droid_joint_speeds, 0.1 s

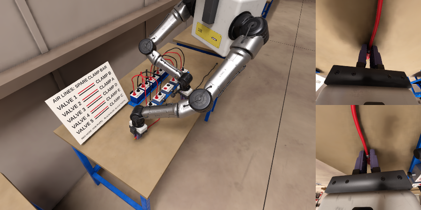R joints 53 9 -124 109 45 -71 -79, 178 -3 23, -9 -3 -100, 30 -95 0, 12. L joints 49 15 -74 53 50 -67 61, 592 140 21, 10 3 -99, -35 94 0, 12. Torso joints 549. Base. Camera 772 719 885, -33 -62 -71, -89 46 1

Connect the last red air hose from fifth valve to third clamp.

[0.29, 0.14, 0.00, 0.33, -0.05, 0.09, -0.26, 1.00, 0.12, 0.22, 0.00, 0.16, 0.46, -0.13, 0.07, 1.00, 0.000, 0.000, 0.000, 0.00]
